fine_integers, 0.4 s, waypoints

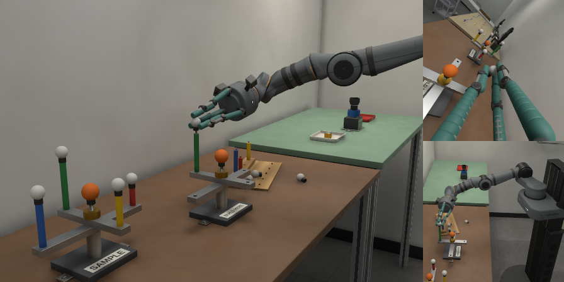R 713 81 1029, 38 90 -19, 13 15 98, 22. Base. Camera 327 1143 1253, 30 -92 -24, -95 -31 0
71305,8130,102873,5234,22102,18438,2206,0,0,0

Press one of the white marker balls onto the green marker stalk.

71319,8177,101834,5220,22110,18456,44,-4,1,0
